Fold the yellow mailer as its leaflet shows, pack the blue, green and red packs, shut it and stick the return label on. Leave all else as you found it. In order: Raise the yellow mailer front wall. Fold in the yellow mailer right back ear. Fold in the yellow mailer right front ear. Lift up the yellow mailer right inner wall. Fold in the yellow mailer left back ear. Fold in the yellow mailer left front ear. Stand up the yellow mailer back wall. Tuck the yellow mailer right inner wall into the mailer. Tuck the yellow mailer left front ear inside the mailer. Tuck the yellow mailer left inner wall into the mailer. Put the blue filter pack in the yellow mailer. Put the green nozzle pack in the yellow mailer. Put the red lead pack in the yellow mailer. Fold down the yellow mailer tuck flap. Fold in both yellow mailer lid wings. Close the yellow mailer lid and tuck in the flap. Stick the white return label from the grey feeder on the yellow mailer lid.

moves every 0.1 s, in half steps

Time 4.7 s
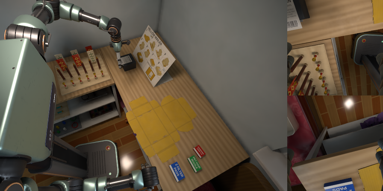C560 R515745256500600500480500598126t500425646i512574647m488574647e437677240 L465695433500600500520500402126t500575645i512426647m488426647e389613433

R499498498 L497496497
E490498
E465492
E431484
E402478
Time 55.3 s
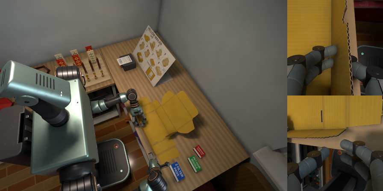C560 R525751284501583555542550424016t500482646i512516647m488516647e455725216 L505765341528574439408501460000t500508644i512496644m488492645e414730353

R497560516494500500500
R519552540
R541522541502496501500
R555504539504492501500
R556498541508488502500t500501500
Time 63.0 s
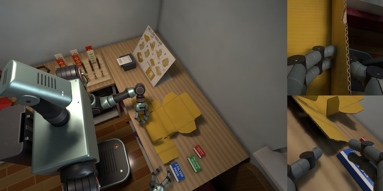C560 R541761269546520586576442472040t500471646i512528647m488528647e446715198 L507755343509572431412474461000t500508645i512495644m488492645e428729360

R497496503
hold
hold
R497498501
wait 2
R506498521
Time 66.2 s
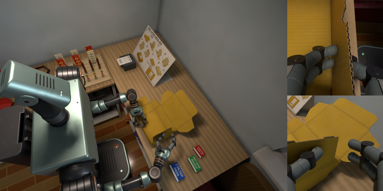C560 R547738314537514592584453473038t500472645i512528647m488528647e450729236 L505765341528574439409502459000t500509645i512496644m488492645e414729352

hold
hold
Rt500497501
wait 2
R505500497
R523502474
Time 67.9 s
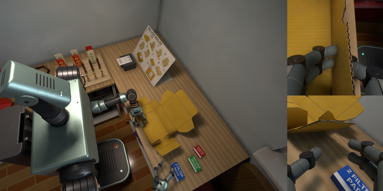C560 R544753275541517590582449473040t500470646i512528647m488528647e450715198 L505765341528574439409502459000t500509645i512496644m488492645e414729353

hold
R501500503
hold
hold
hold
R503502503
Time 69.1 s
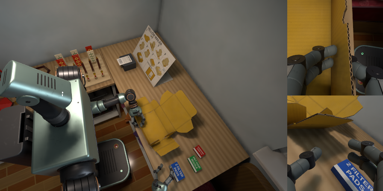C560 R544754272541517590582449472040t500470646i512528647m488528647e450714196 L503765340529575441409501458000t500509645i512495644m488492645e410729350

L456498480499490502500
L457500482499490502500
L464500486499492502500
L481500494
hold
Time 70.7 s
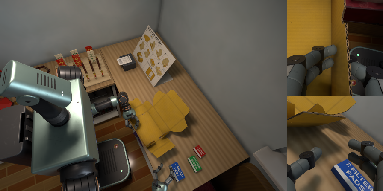C560 R543754272541517590582449472040t500470646i512528647m488528647e450714196 L494764336532575443413500451000t500509645i512495645m488491646e400726343

Lt500502500i500498500m500498500
Lt500503500i500497500m500497500
Lt500503499i500496500m500496500
Lt500513499i500486501m500486500
Lt500512500i500486502m500489501
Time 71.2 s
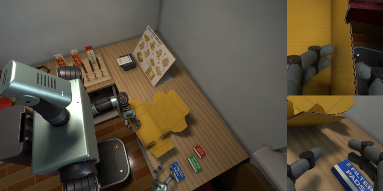C560 R543754272541517590582449472040t500470646i512528647m488528647e450714196 L494765336532575442413500451016t500518645i512487645m488483646e400726343

Lt500509501
Li500494501
L497496503
L483480513i500498500m500499500
L469462526
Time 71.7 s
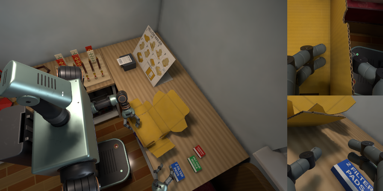C560 R544754271541517590582449472040t500470646i512528647m488528647e450714196 L492763337532575443413500451029t500524646i512478646m488478646e399726345

L460454531
L460454531
L461454529
R501498503t500505500i500495500m500495500 L468456527t500495500i500504500m500504500
R512488514501496496500t500506500 L501466515493502496500
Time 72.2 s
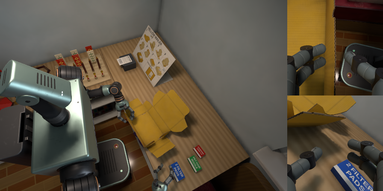C560 R544754272540516590582449473036t500472646i512526647m488526647e450714196 L483750346532575442412500452026t500522646i512479646m488479646e387722368

R526474529502494492500t500506500i500495500m500495500 L537478502486506491500t500495500i500505500m500504500
R542460547504490489500t500506500i500494500m500495500 L571478496480508489500t500499500i500501500m500501500
R552450559504488487500t500504499i500497499m500497499 L590474494475510486500t500494498i500504499m500504499
R555444564504486489500t500510497i500492498m500492498 L596468495471510484500t500498500i500502500m500503500
R551440565502486488500t500504499i500497499m500498499 L594466497471510486500t500495498i500503499m500503499
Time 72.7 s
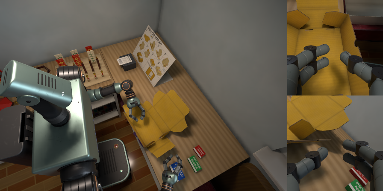C560 R556741286532509594578441479019t500482644i512518646m488518646e461721207 L504742344534557425409501459016t500516645i512483646m488484646e406727372

R548436566500486487500t500507498i500495499m500495499 L592464496473510487500t500491497i500507498m500506498
R545438561499486489500t500496501i500502501m500502501 L588464495473508487500t500499500i500501500m500501500
R536444550499488491500i500502501 L573470494476506488500t500497500i500502500m500503500
R524458537500492494500m500502501 L554478496483504493500t500506503i500497502m500497502
R510476520t500498501 L526486498490502497500i500498501m500498501
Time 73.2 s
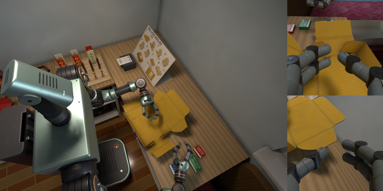C560 R566729299523508597575435487021t500480645i512518646m488519646e476724221 L523735343533538413406501465009t500513644i512486646m488486646e429728371

Lt500505501
L496498499501500498500t500502500
hold
hold
hold
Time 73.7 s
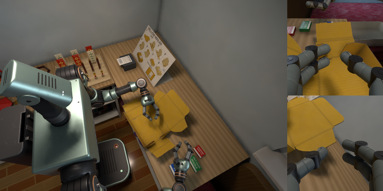C560 R566727300523507597575435487022t500480645i512519646m488519646e476724221 L524734343533536413406501465015t500517645i512484646m488484646e430728371

hold
R496496499
hold
R496496499
hold
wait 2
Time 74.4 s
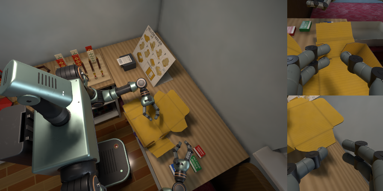C560 R566727300523507597575435487022t500480645i512519646m488519646e476724221 L524734343533536413406501465015t500517645i512484646m488484646e430728371

B494504502
B483512505
R492496499499500497500 B470520508
R486492504 B460527511
B454530513
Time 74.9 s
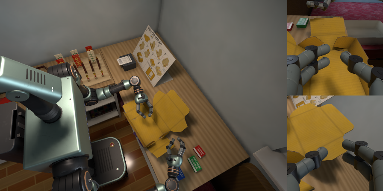C560 R553727307520507598575434489022t500480645i512519646m488519646e464724226 L510734348535536414407501463015t500517645i512484646m488484646e415728375

B451533514
B452532513
B456529512
B463525511
B472519509
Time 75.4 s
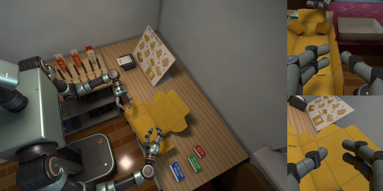C560 R523727322516508598575434493022t500480645i512519646m488519646e439724236 L478734361539536415409501459015t500517645i512484646m488484646e383728383

B483511505
hold
hold
hold
hold
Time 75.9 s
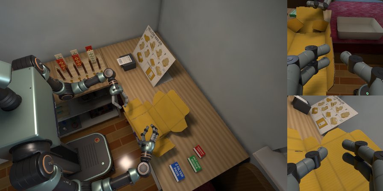C560 R519728323515508599575435493022t500480645i512519646m488519646e435724238 L474735363540536416409501458015t500517645i512484646m488484646e377728384

hold
hold
hold
hold
hold
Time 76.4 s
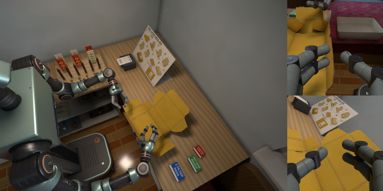C560 R518727324515508599575434494022t500480645i512519646m488519646e435724238 L473734363540536416409501458015t500517645i512484646m488484646e377728384

hold
R498516510488496497500 L511508511504496491500
R500538522476490496500 L527518524510492480500
R505558530464486498500 L543530542517490475500
R508574534452486500500 L556538553520488472500
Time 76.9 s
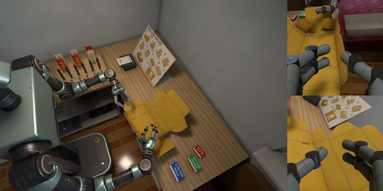C560 R519736327509523597574433509022t500480645i512519646m488519646e439724244 L479738368548536420412515454015t500517645i512484646m488484646e378727385

R509576530447486502500 L558542559521486474500
R508570523446486504500 L557542560523486477500
R508562512446488506500 L554540559523488481500
R507554503445490508500 L554538557521488485500
R508542497445494508500 L558536554519488491500
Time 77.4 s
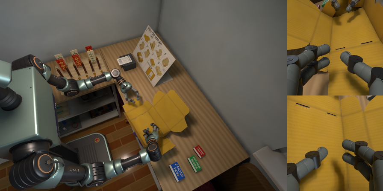C560 R522755332496566575574451547022t500480645i512519646m488519646e449721261 L496750384564540434423541451015t500517645i512484646m488484646e386725390

R506534490443496507500 L561536551518488494500
R506522485443498507500 L563534546514490497500
R506510481445498508500 L560530538513490499500
R506500481454500507500 L551522523510492502500
R502494484464502504500 L538514512506494502500
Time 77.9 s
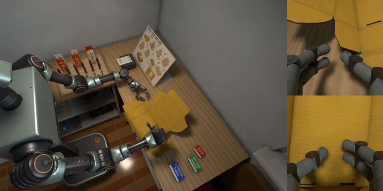C560 R523762328489592538575482564022t500480645i512519646m488519646e456714277 L511759395570545444429549450015t500517645i512484646m488484646e401718393

R500494489480502501500 L518506503
R498496495 L503500499
hold
hold
hold
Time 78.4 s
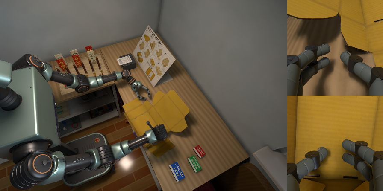C560 R524761326488596526576491565022t500480645i512519646m488519646e457713280 L515760396570546446429549450015t500517645i512484646m488484646e404717393

hold
hold
L498496499
hold
R498498499 L498496499
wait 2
R496508498
R494528498
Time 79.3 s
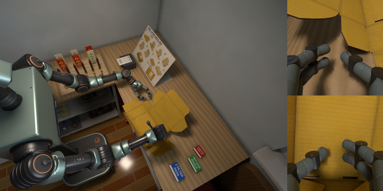C560 R524762326488596527576491565022t500480645i512519646m488519646e457713280 L516760396570546446429549449015t500517645i512484646m488484646e404717393

R493536497500498500500
R496526498
R499520497
R499520497
hold
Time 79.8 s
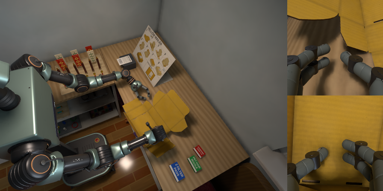C560 R523766326488596526575491566021t500480645i512519646m488519646e457713280 L515760396570546446429549449015t500517645i512484646m488484646e404717393

Rt500500501i500499500m500499500
R499520497t500504499i500496499m500496499
Rt500506499i500495499m500495499
hold
R497522497i500497499 L500498500499500502500
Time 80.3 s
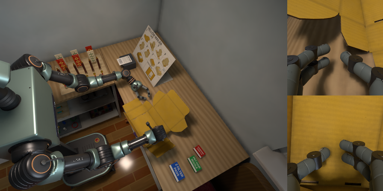C560 R523766326489596527575491566015t500484644i512515646m488517645e457713280 L515760396570546446429549449015t500517645i512484646m488484646e404717393

Rt500502500i500499500 L496496498497502503500
R495522496t500500501i500501500m500498500 L492494499495502502500
Rt500499501i500502501m500499501 L492494499492502503500
R495524496t500498501i500503501m500500501 L494496500492502503500
L497496501495502502500
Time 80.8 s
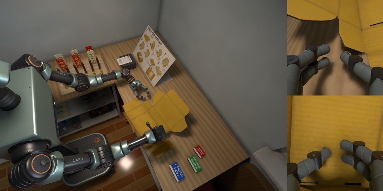C560 R523766326489596527575490566015t500484643i512515646m488517645e457713280 L513759396569545443427545448015t500517645i512484646m488484646e404716395

Rt500497501i500502500 L498498499499502502500
Rt500497502m500501501 L501500498501500503500
R496524494t500498502m500500501 L505504498503500503500
Rt500500501i500499500m500499501 L508506497507500503500
Rt500501501i500498500m500498501 L510504498509500504500
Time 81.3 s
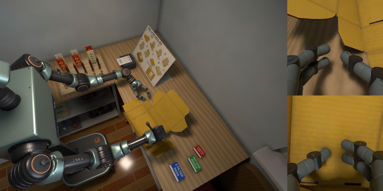C560 R523766327489596527575490566016t500484643i512517646m488517645e457713280 L514760396567548444426544450015t500517645i512484646m488484646e405716395

L510504498508498501500
L521512485506498500500
Rt500500501m500499501 L539528464
Rt500499501i500501500 L534518455497498507500
Rt500498501i500502500m500500501 L502492464492494518500
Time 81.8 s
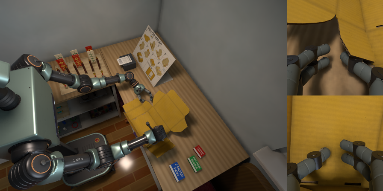C560 R523766327489596527575490566015t500484643i512516646m488517645e457713280 L519763390566552445425542449015t500517645i512484646m488484646e411714391

Rt500497501 L477472473488488534500
Rm500501501 L471472475484482550500
Rt500498501m500500501 L477476471481478557500
Rt500500501i500499500m500499501 L483482467482474560500
Rt500502500i500497499m500498500 L489486463484472560500
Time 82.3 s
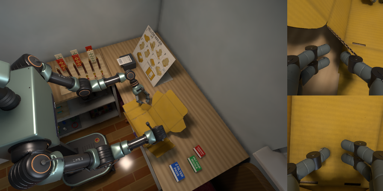C560 R523766327489596527575490566016t500483643i512517646m488517645e457713280 L513758383549569447425502433015t500517645i512484646m488484646e410716385

Rt500503500i500496499m500497500 L495490461486470559500
Ri500497499 L500492459491470559500t500501500
L506494459491470559500
Rt500501501 L509496463490462554500
R496524494t500500501i500501500m500498501 L508500471489452543500
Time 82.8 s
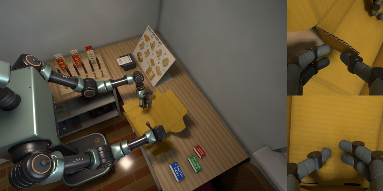C560 R523766327489596527575490566013t500485643i512514645m488517644e457713280 L512756373523584450459462417015t500517645i512484646m488484646e423707379

L507502477487446536500
Rt500499501m500499501 L508504482487442531500
Ri500502501 L511504483487442531500
Rt500498502 L511504483485442531500t500501501
L513504484486440529500t500501501
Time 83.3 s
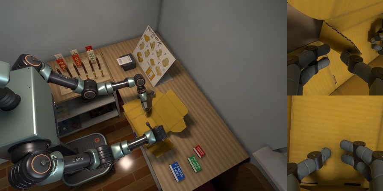C560 R523766327489596527575490566014t500485643i512516646m488517644e457713280 L514757368523585452524447419016t500517645i512484646m488484646e424706376

L513506484486440529500
L515508485485440531500
Rm500500502 L514508486485442531500
Rt500497502i500501500 L515508489486442529500
Rt500496502m500501502 L515508489484442528500
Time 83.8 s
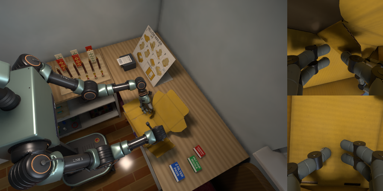C560 R523766327489596527575490566014t500485643i512516646m488516645e457713280 L518759364526585454575452454016t500518646i512484646m488484646e426705373

Ri500502500 L517510490484440528500
R494526493t500496502 L516512492484440528500
L516512493484442528500
L516512493484442528500
L513508495487454521500
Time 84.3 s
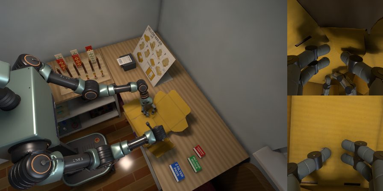C560 R523766327489596527575490566015t500485643i512518646m488516645e457713280 L522762362528585456596472508016t500517646i512484646m488484646e428703372

Rt500497502i500499500 L508506497494476510500
Rm500501501 Lt500500499
hold
hold
hold
hold
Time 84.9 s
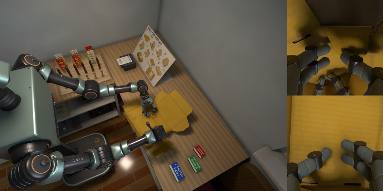C560 R523766327489596527575490566014t500485643i512517646m488517645e457713280 L522762362529585456596475514016t500517645i512484646m488484646e428702372

Rt500496502i500501500 Lt500501501
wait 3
Rt500497502i500499500
Rt500498502m500500502
hold
Ri500499500 L497492501504514495500
Rt500497501m500500501 L492476503511536485500
Ri500501500m500501501 L487464505514550478500
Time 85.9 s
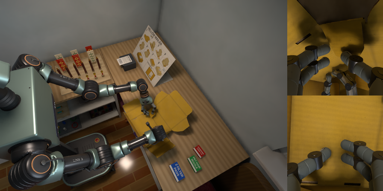C560 R523766327489596527575490566014t500485643i512517646m488517645e457713280 L521760363528585456595469500016t500517646i512484646m488484646e428703372

Rt500496502 L487458505515554474500
L489446506514554476500
Rt500499502i500499500m500500502 L490430504513548479500t500499500
Rt500499501i500498499m500499501 L492428510513538479500
L490450520515526480500
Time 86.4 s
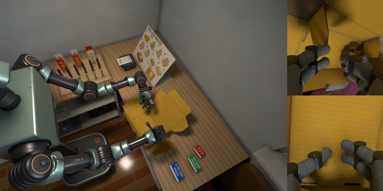C560 R523766327489596527575490566014t500485643i512516646m488517645e457713280 L517742365527585455574451453015t500517646i512484646m488484646e426705371

Ri500499500 L477470534516522476500
L459490546517520470500
L435514547514518467500t500501500
L412540539509512469500
L399558523502506475500
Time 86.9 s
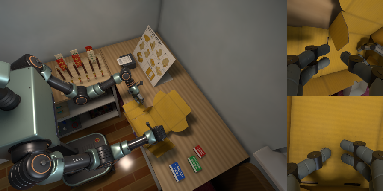C560 R523766327489596527575490566014t500485643i512516646m488517644e457713280 L501745376544580460551441437016t500517646i512484646m488484646e408719372

L395564508495502481500
L395560491486496486500
L394554478482492491500
L395544465479490493500
L398532453473486497500
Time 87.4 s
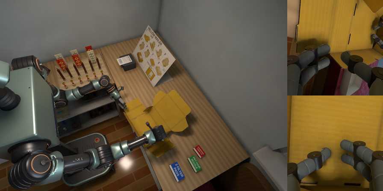C560 R523766327490596527575490566014t500485643i512516646m488517644e457713280 L472759372555568452547427450016t500517646i512484646m488484646e370730371

L424520460476488501500
L463510478487494501500
Rt500498502
R496526494
hold
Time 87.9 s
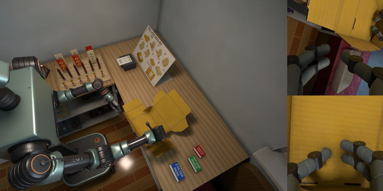C560 R523766327490596527575490566014t500485643i512516646m488517644e457713280 L464761368558564449549423459016t500517646i512484646m488484646e357729369

Rm500499501
Rm500500501
Rt500497502i500501500 L505502498
L505504498
Rm500500502 L504502500
hold
L503500499
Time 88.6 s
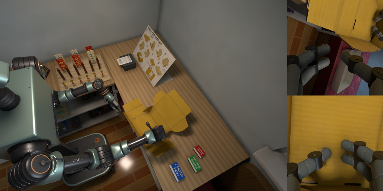C560 R523766327489596527575490566014t500485643i512517646m488517645e457713280 L465761368557564449549423459016t500517646i512484646m488484646e358729369

L502500496
Rt500497502 L488500486493496501500
L480502475488492504500
L504520465490492504500
Rt500496502i500501500 L539536462495498502500
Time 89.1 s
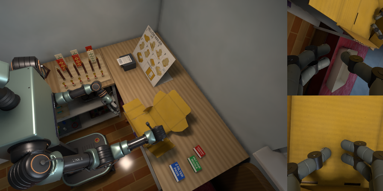C560 R523766327490596527575489566014t500485643i512517646m488517645e457713280 L463763363558562447552422466016t500517646i512484646m488484646e356729364

Rm500501501 L560520486500506500500
L561492514502514501500
L565478527503522503500
Rt500497502 L568476524503530503500
Rt500498502i500499500m500500501 L572480508502536501500
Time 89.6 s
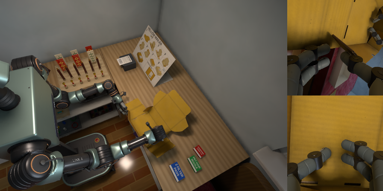C560 R523766327490596527575490566015t500485643i512518646m488517645e457713280 L477762364551563441548422459016t500517645i512484646m488484646e378729370

Ri500498500m500499501 L571484490500538500500
L562490476501540492500
Ri500499500 L548494468504542480500
Rm500500501 L536498465507546468500
Rt500497502i500501500 L526502468506546459500
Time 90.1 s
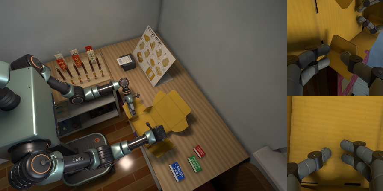C560 R523766327489596527575490566014t500485643i512516646m488517645e457713280 L493759358530560426515420442015t500517645i512484646m488484646e401722374

Rt500496502m500501502 L519502469506546455500
Ri500502500 L515504469505544452500
R496524494 L511504468504544450500
L507506466502544449500
Ri500499500m500501501 L501506466500542448500
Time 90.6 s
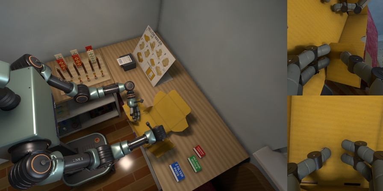C560 R523766327489596527575490566015t500485643i512518646m488516645e457713280 L496760350521550416456428446015t500517645i512484646m488484646e409718375

Rt500498501m500500501 L499506467499540445500
L495508470500540444500
L494508474499536445500
R494524493i500499500 L494506482497522466500t500501501
Rt500499502 L499502493499510487500
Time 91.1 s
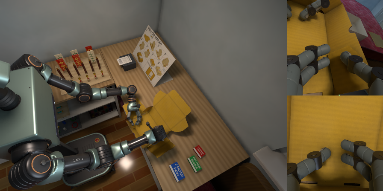C560 R523766327489596527575490566014t500485643i512517646m488516644e457713280 L494761342514540409415458469015t500517645i512484646m488484646e414715375

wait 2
Lt500501500
Rt500497501i500501500m500500501
Rt500496502
Rm500501502
hold
Rt500497502m500500502
hold
Lt500501500
Rm500501501
Rt500497502 L500500500501498503500
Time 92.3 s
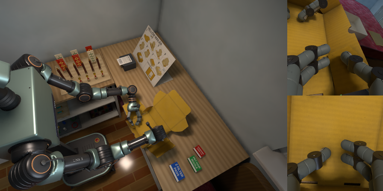C560 R523766327489596527575490566014t500485643i512517646m488516645e457713280 L495761342513540409414459469016t500517646i512484646m488484646e414715375

Ri500501500 L503486508502488516500
Rt500496502 L507470516501478533500
L507458520501474539500
Rt500496502 L505452519502474538500
Rt500497502i500499500 L505444515502478531500t500499500
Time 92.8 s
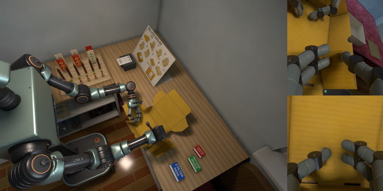C560 R523766327489596527575490566015t500485643i512518646m488517645e457713280 L495755346518545412431442456016t500518646i512484646m488484646e410718373

Rm500500501 L506440511501482524500t500503500i500496500m500496500
Rt500498501 L511452520503488503500t500511500i500488500m500488500
L519474534507494479500t500516500i500483500m500483500
L525484549512498460500
Rt500498502 L529486562516498450500m500492500
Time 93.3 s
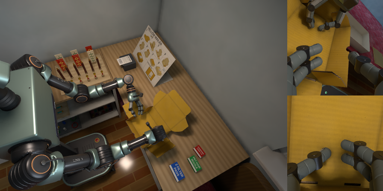C560 R523766327489596527575490566014t500485643i512517646m488517644e457713280 L499743355530549418436446445044t500531646i512470647m488470647e408719376

Rt500499502i500499500m500499502 L526490563520500447500
Rt500500501m500499501 L522498561522502451500
Rt500499501 L519512553524506458500
Rt500498501 L516526545523508466500
Rt500497501i500501500m500500501 L511540535521512474500
